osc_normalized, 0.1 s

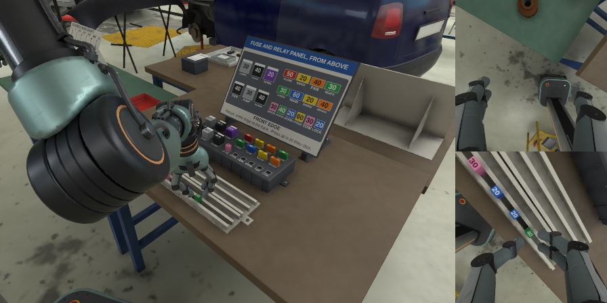R 273 -398 921, 15 -7 -99, 51 -85 14, 21, tips 0 -20 146, 12 18 147, -12 18 146. L 514 360 1084, 0 0 -100, 0 -100 0, 126, tips 0 75 145, 12 -74 147, -12 -74 147. Base. Camera -226 -625 1442, 78 23 -59, 29 -96 1

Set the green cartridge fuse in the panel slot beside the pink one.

[0.006, -0.004, -0.031, 0.001, 0.001, -0.014, 0.67, 0.000, 0.000, 0.000, 0.000, 0.000, 0.000, 0.000, 0.000, 0.000, 0.000, 0.000, 0.000, 0.000, 0.000, 0.000, -1.00, 0.000, 0.000, 0.000, 0.000, 0.000, 0.000, 0.000, 0.000, 0.000, 0.000, 0.000, 0.000]
